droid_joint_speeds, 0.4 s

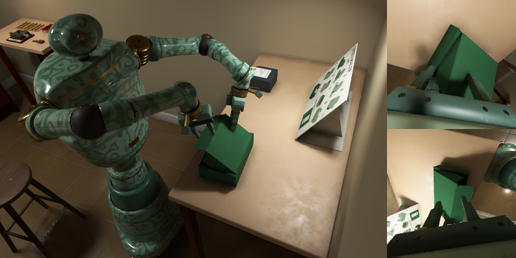R joints 118 3 -111 87 -89 69 -61, 463 84 241, 14 23 -96, -84 -49 -24, 46. L joints 67 59 -67 96 126 -94 89, 469 278 131, -3 -41 -91, 50 -79 34, 80. Torso joints 383. Base. Camera 911 -503 983, -47 55 -69, 83 55 -12

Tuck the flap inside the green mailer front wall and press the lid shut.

[0.09, -0.19, -0.10, -0.06, -0.02, 0.04, 0.69, 0.58, 0.00, 0.00, 0.00, 0.00, 0.00, 0.00, 0.00, 0.27, 0.000, 0.000, 0.000, 0.000]
